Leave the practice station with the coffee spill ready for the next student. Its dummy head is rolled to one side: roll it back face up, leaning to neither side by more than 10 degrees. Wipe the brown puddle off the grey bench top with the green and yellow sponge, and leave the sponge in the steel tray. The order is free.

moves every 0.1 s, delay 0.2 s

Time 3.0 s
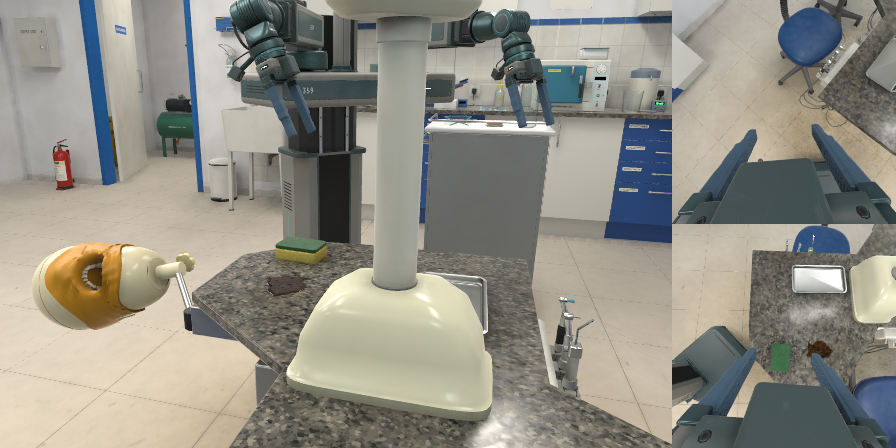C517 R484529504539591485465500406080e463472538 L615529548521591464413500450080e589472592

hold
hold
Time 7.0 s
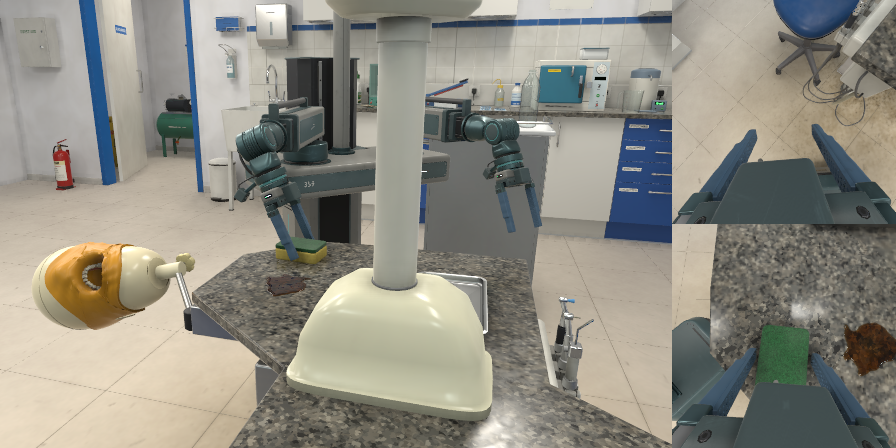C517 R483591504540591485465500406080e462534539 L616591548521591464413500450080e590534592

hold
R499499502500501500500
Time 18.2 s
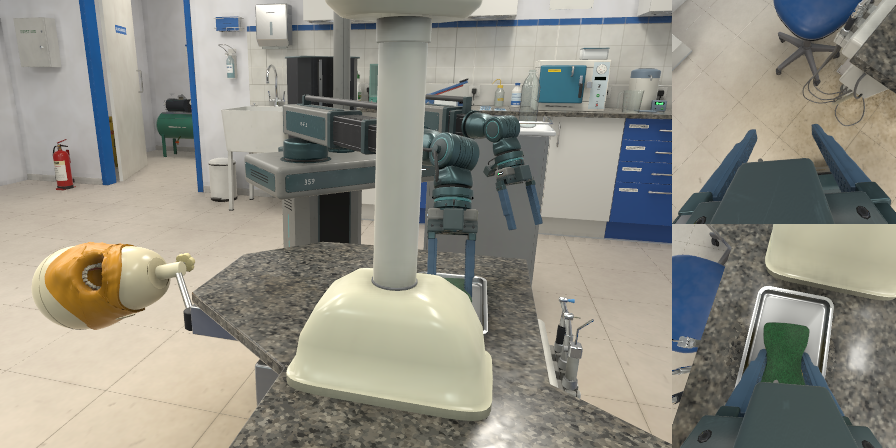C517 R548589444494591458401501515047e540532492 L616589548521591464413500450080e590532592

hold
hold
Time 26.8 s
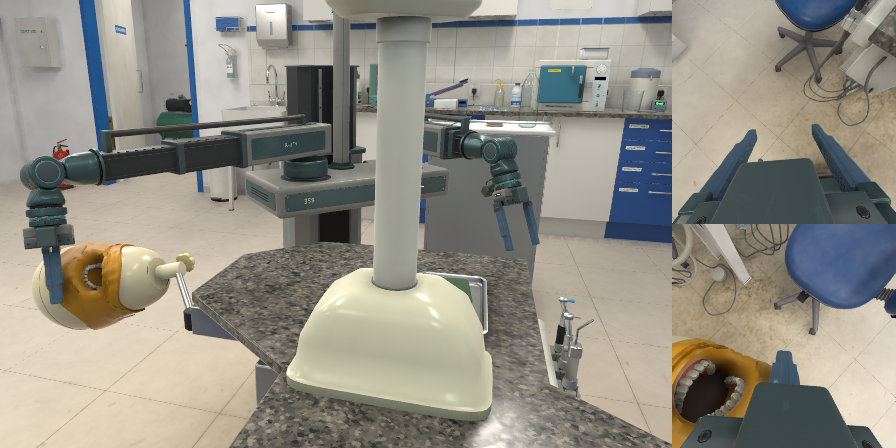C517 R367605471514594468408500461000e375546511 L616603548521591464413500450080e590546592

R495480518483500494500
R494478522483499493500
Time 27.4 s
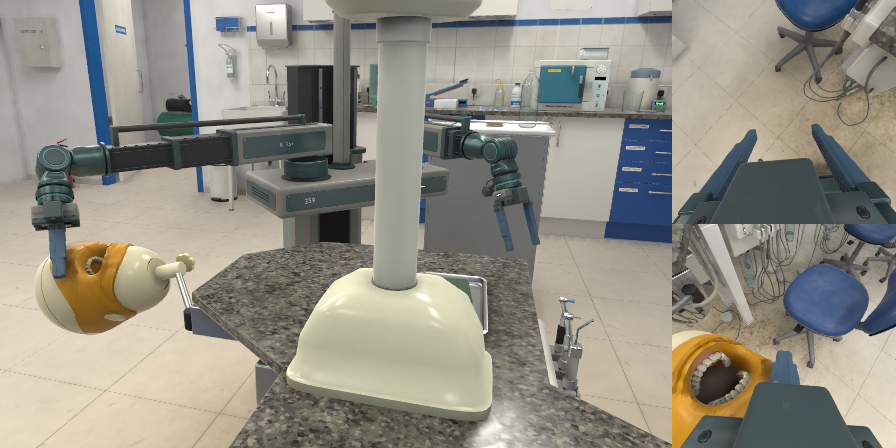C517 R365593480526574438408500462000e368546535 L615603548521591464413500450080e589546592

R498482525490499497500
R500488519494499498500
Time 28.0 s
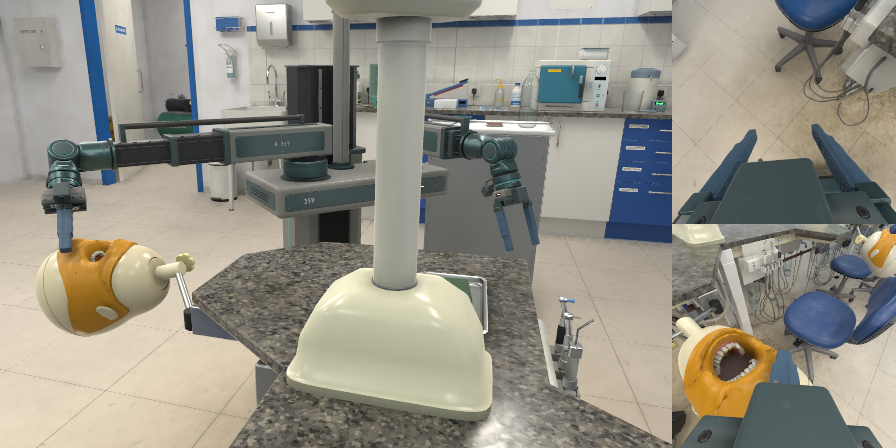C517 R364585489530562428408500462000e367546549 L615603548521591464413500450080e589546592

hold
R501498502
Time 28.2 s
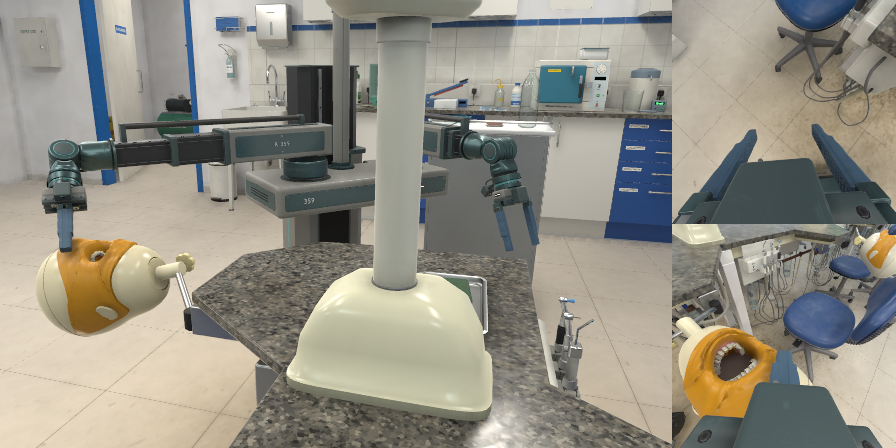C517 R364585490530562428408500461000e367546549 L615603548521591464413500450080e589546592

R501498504
R501497506499500499500
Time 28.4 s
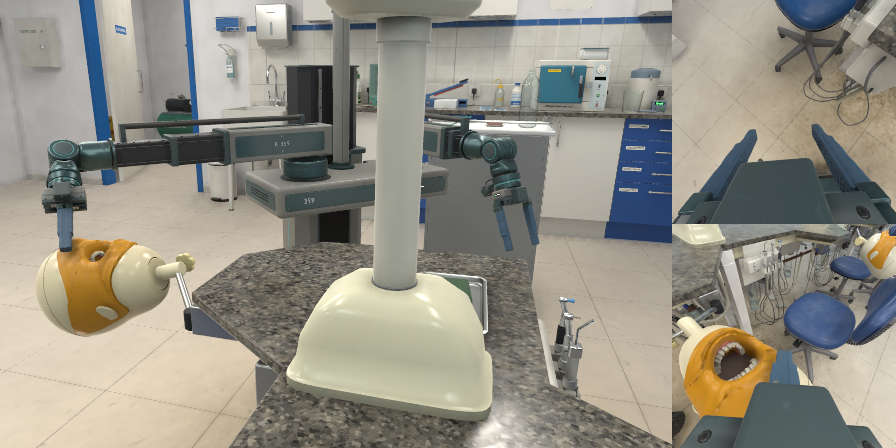C517 R364585490530562428408500461000e366546549 L615603548521591464413500450080e589546592

R502496510
R502495512499500499500
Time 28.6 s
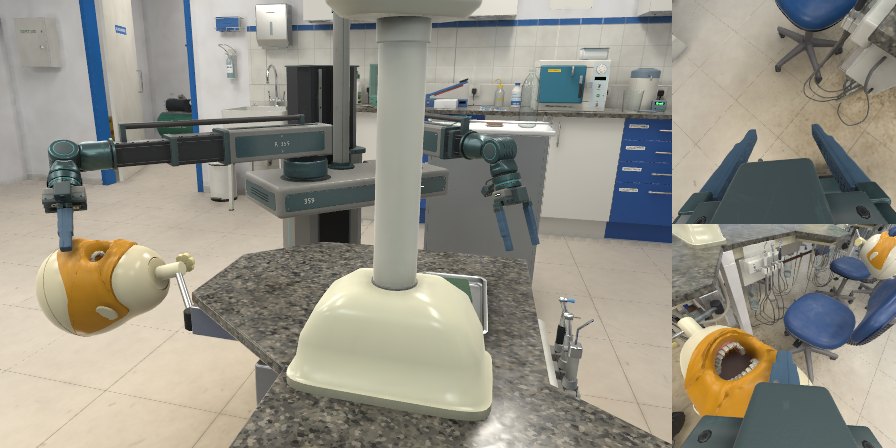C517 R364585490530562427408500461000e366546550 L615603548521591464413500450080e589546592

R502496512499499499500 L501499501
R502497510
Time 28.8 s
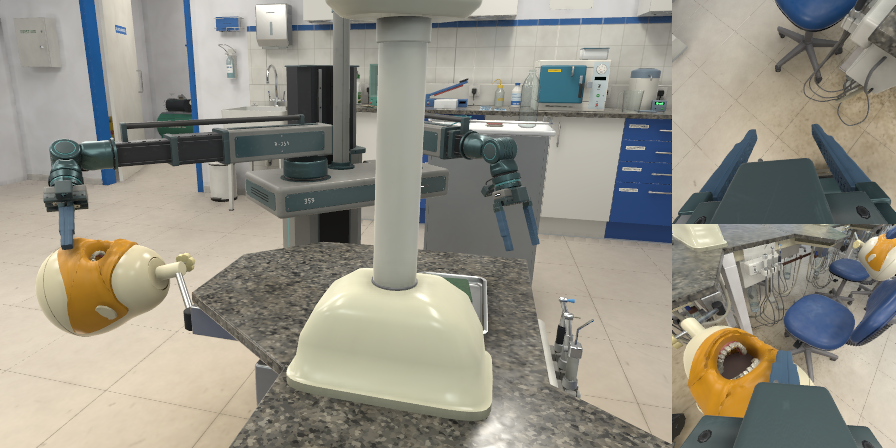C517 R365584492531560426408500462000e367546552 L615603548521591464413500450080e589546592

hold
hold
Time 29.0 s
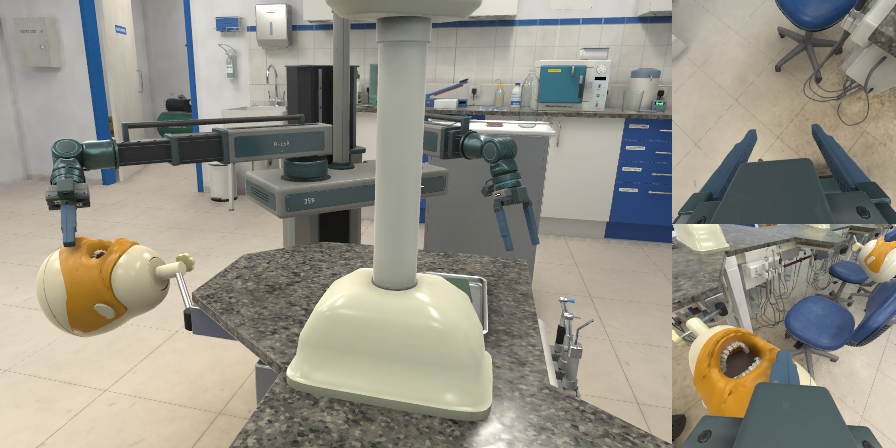C517 R365583493531559426408500461000e366546554 L615603548521591464413500450080e590546592

hold
R501498503 L500497501
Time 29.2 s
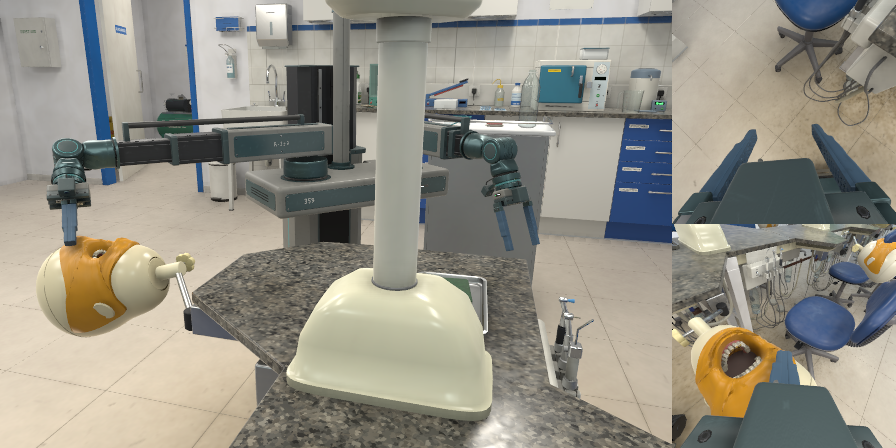C517 R365583494531559426408500461000e367546554 L615603548521591464413500450080e590546592

R501493503e501493501 L500492501e500493501
R501485503e501486501 L501485501e500486501
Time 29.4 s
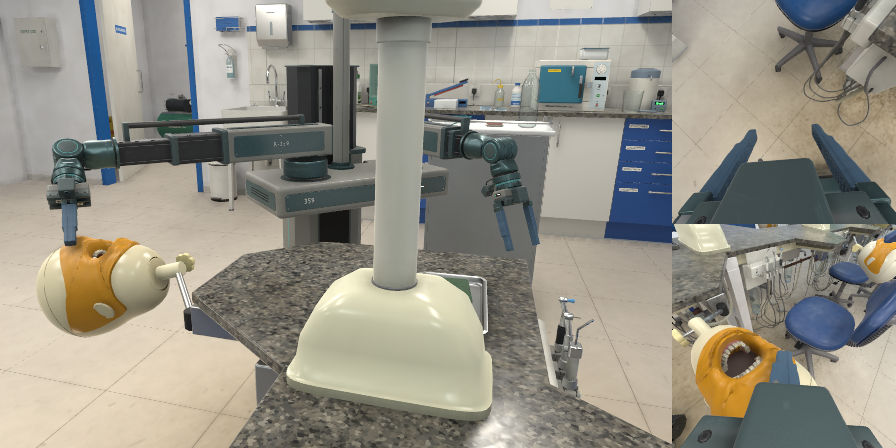C517 R365583494531559426408500461000e367545554 L615602548521591464413500450080e589545592

R501478501e500480501 L501478500e500480502
R501471500e500477501 L501471500e498477503
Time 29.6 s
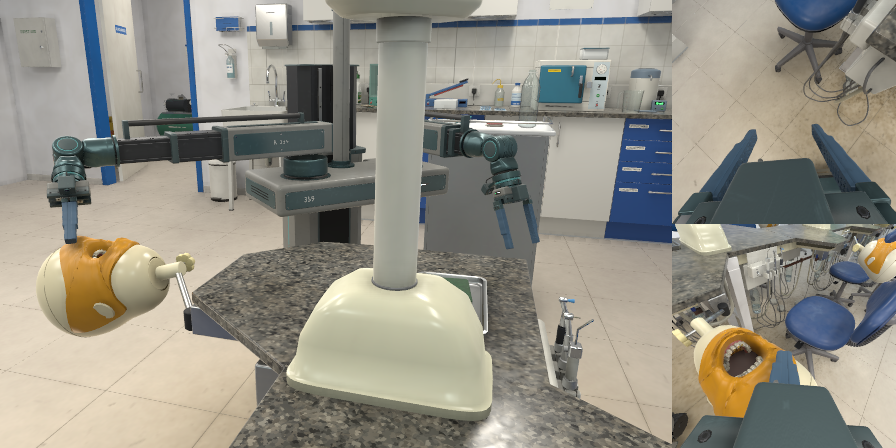C517 R365581494532560426408500461000e367543554 L615600548521591464413500450080e589543592

R500469500e500477502 L500469501e497477505
R500470500e500477502 L500470501e498477504
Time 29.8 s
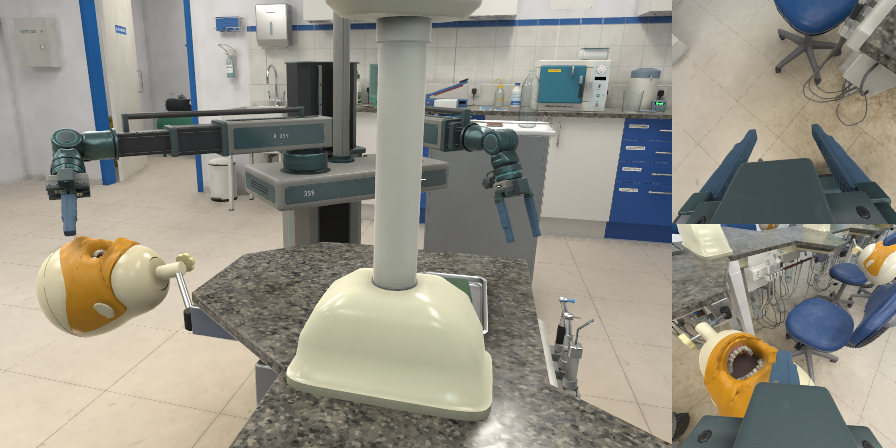C517 R365575494532559426408500461000e366538554 L615595548521590463413500450080e589538593

R501471500e501477501 L500471500e499477502
R501472500e501477501 L501471500e500477501
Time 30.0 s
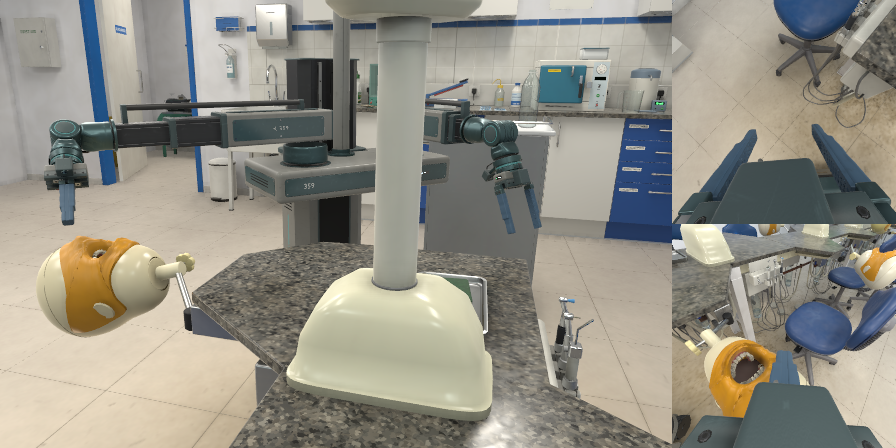C517 R365571494532559426408500461000e366535554 L615590548522590462413500450080e589535593

R501474501e501478501 L501473501e500478501
R501473501e501477501 L501472501e500477501
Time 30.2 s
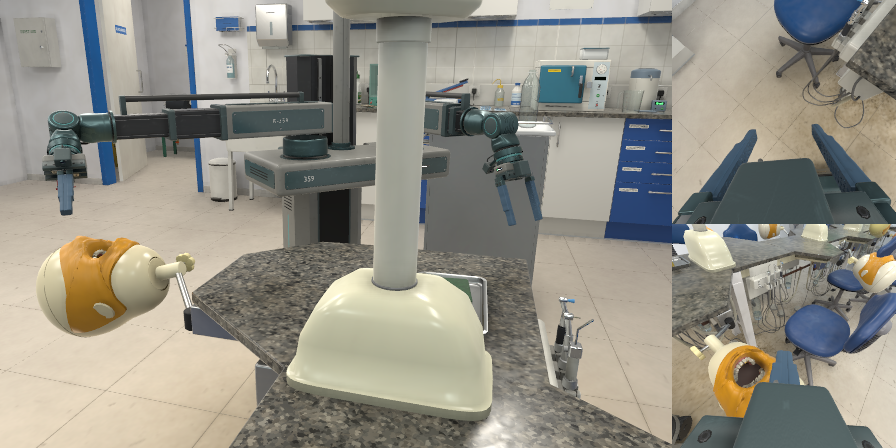C517 R365566494532558425408500461000e366530555 L615585548522590462413500450080e589530593

R501473501e501477501 L500472501e500477501
R500477500e501478499 L500476501e501478499
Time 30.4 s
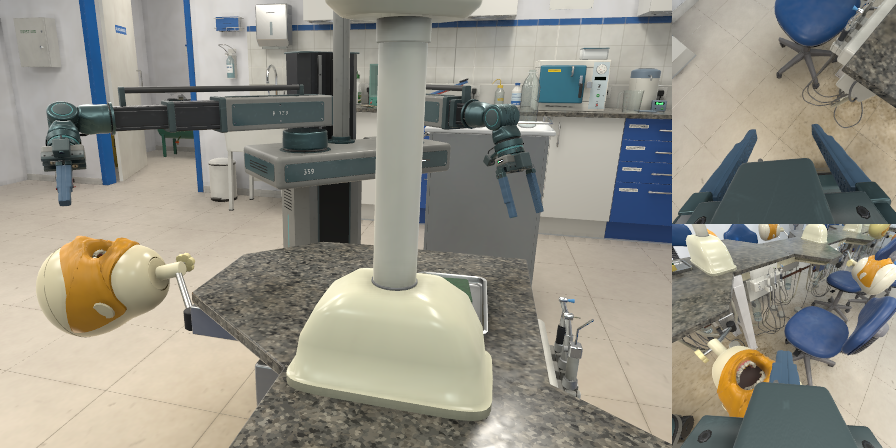C517 R365560494532559426408500461000e366523554 L615579548522590462413500450080e589523593

R500484500e501482498 L500483500e502482497
L501492500
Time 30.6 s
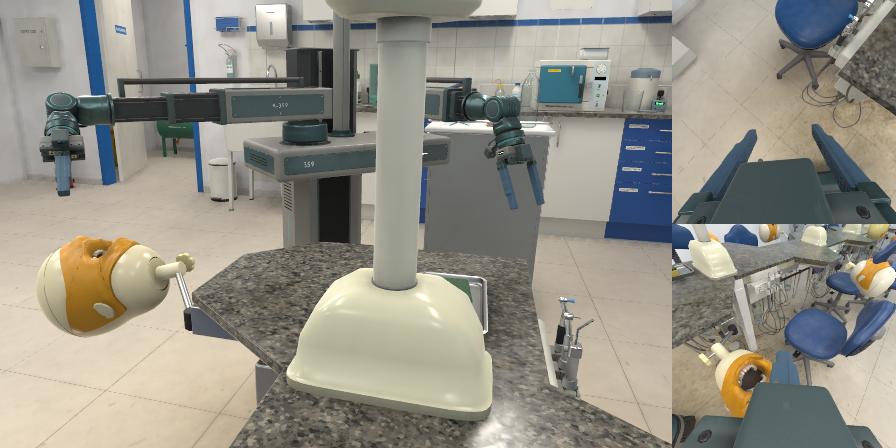C517 R365556494532559426408500461000e366520554 L615575548522590462413500450080e589520593

R501498501
hold
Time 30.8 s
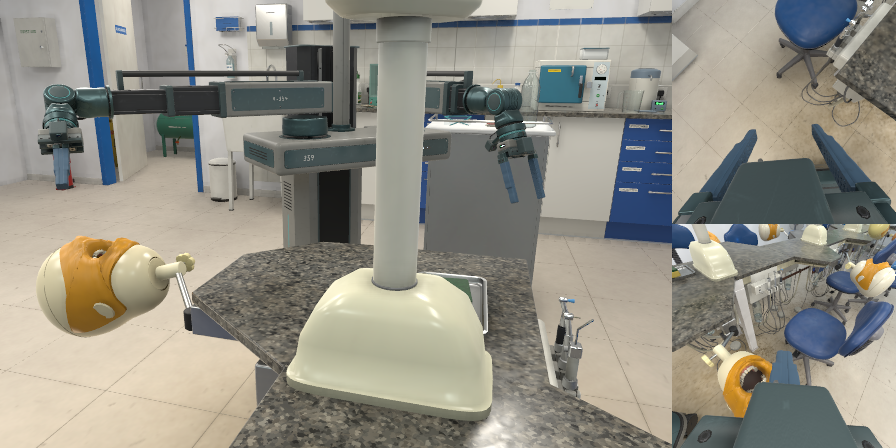C517 R365553494532560427408500461000e366515554 L615572548521591464413500450080e590515592

hold
R500499502500501501540
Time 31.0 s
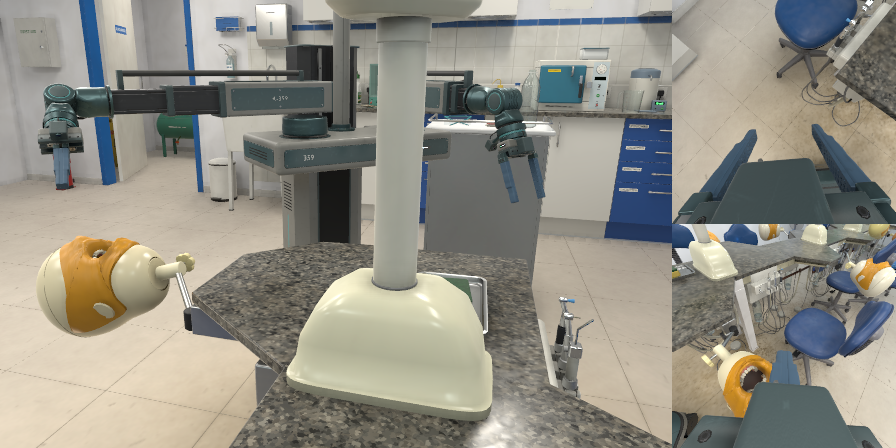C517 R365554494532560427408500461000e367516554 L615573548521591464413500450080e590516592

R499502505502502501540
R499506510504503501540
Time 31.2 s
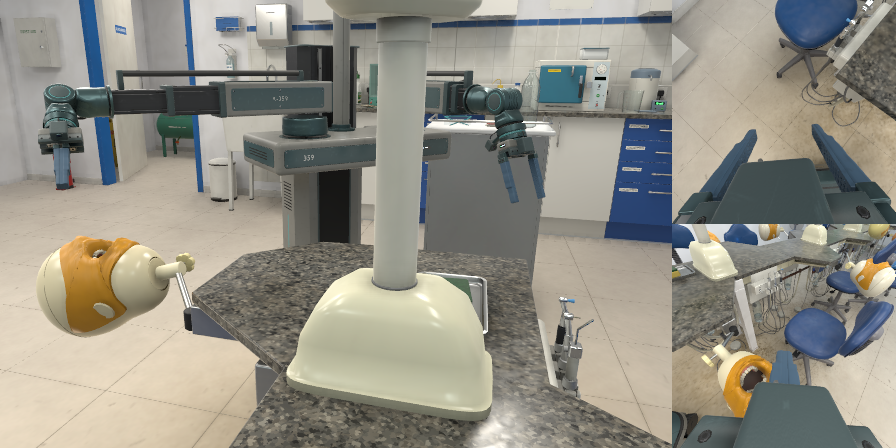C517 R365554494531560426408500461000e367516554 L615573548521591464413500450080e590516592

R497512516508505502540
R496518522511506503540
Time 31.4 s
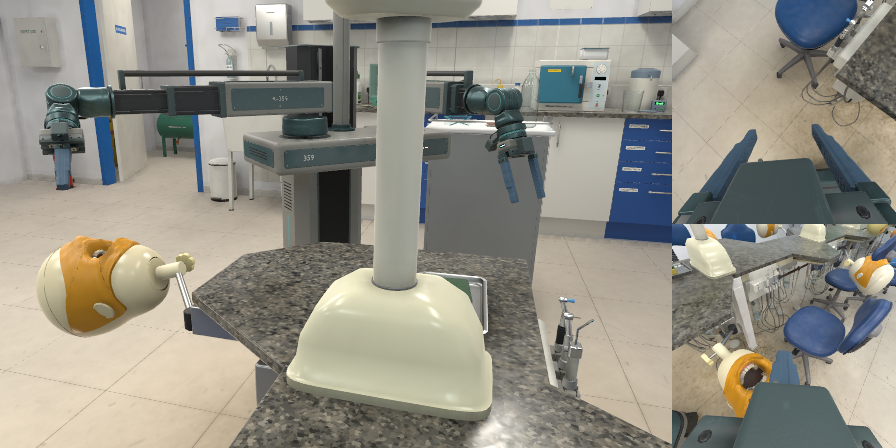C517 R365555496529562427407501463009e368516555 L615573548521591464413500450080e590516592

R496520525513507504540
R496519526513508504540
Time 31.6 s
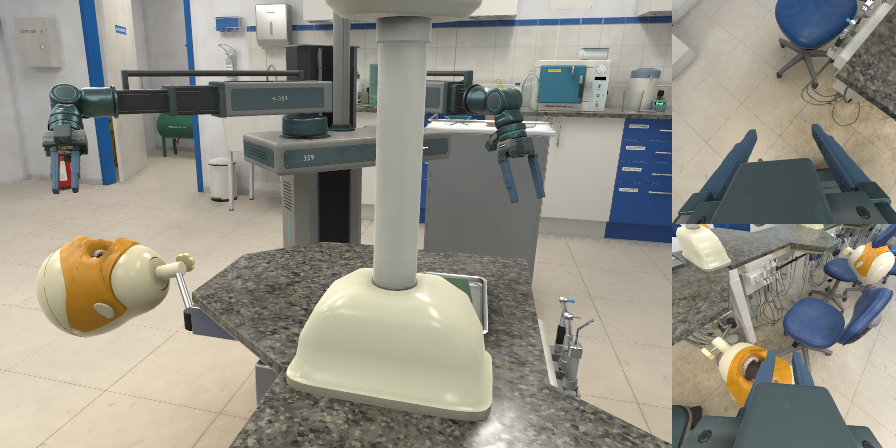C517 R364559500525569432405501467038e370516557 L615573548521591464413500450080e590516592

R496518526513508504528
R496517526514508503500
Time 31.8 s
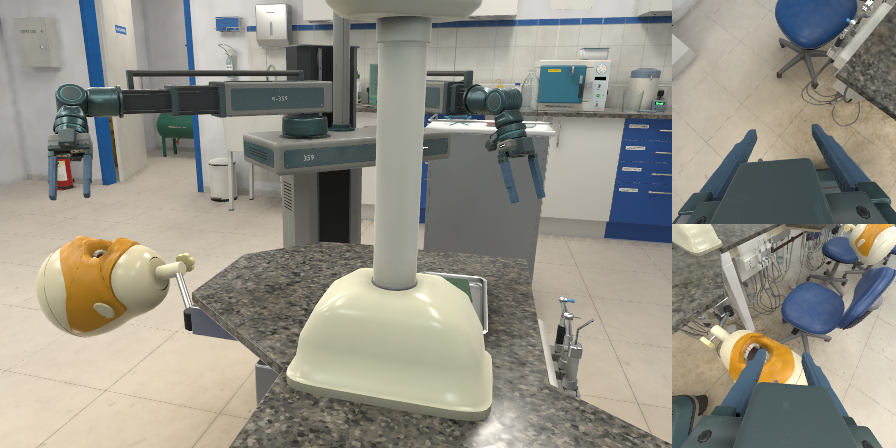C517 R363563506519575437404501473067e372516559 L615573548521591464413500450080e590516592

R496515524513508503500
R496512521511507503500
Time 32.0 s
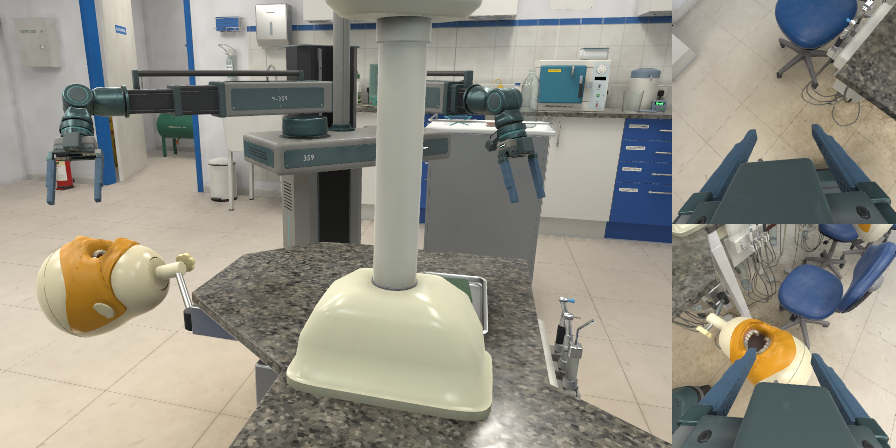C517 R362567511513582444402501479080e375516560 L615573548521591464413500450080e590516592

R498507515508504502500
R499503509504502501500
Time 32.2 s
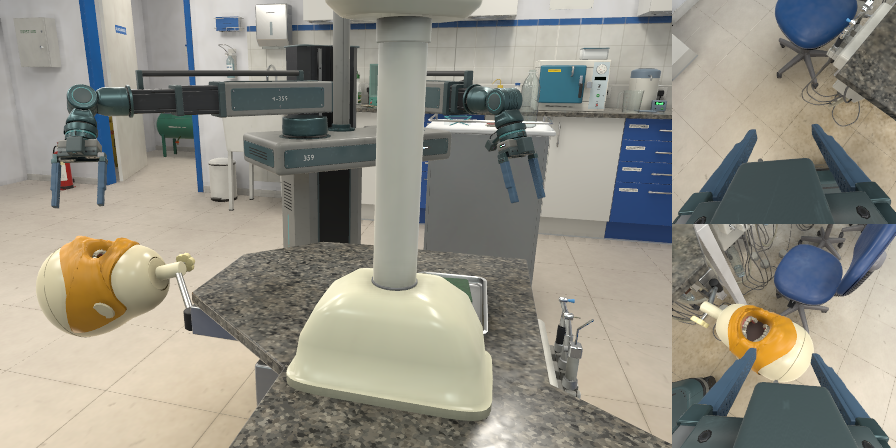C517 R361570516509586450401501484080e376516560 L615573548521591464413500450080e590516592

R500501504502501501500
hold
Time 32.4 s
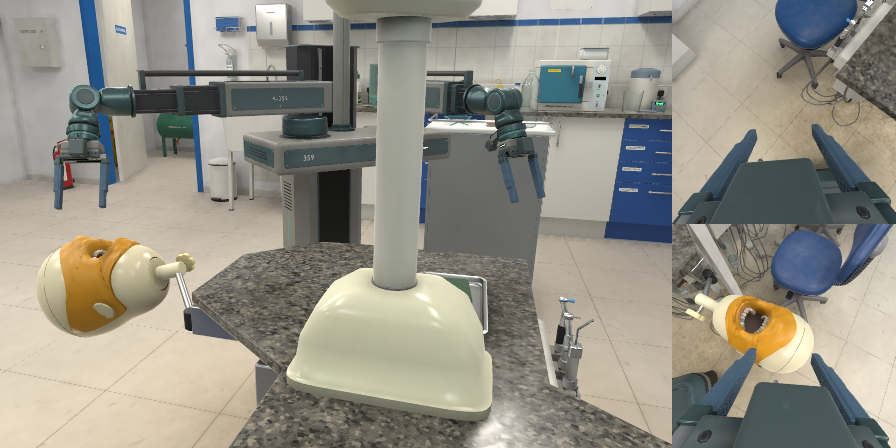C517 R360571518507588453401501486080e377516561 L615573548521591464413500450080e590516592

hold
hold
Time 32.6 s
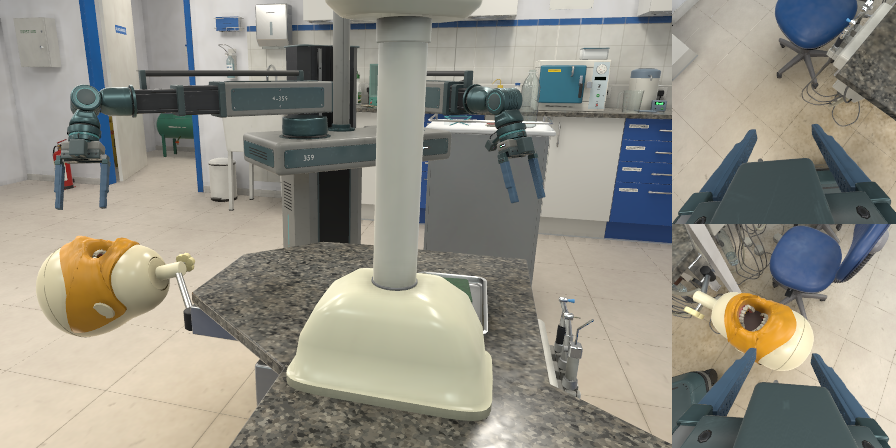C517 R360571518507588453401500486080e377516561 L615573548521591464413500450080e590516592

hold
hold
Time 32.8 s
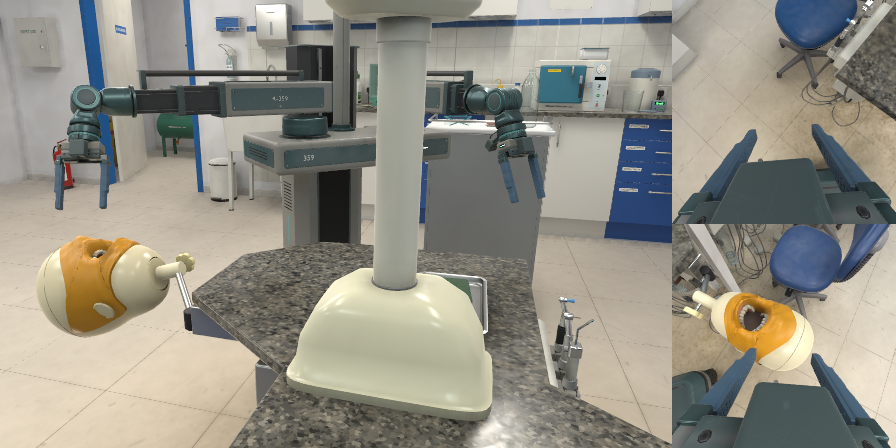C517 R360571518506588453401500486080e377516561 L615573548521591464413500450080e590516592

R502498500
hold
